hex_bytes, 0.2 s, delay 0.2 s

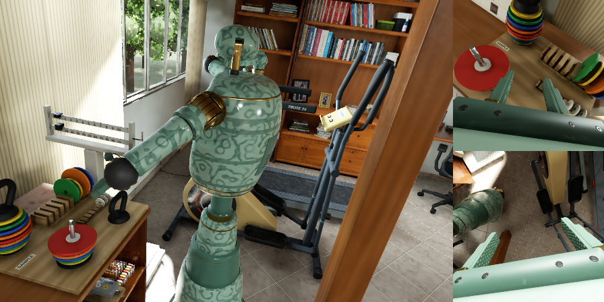R 214 388 1714, 0 100 0, 37 0 93, 110. L -416 643 939, -73 63 -25, -29 5 96, 51. Base. Camera 853, 5 41 91, 99 -12 0

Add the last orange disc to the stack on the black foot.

800800800800800800000884A8F8C56D374691F884800800800
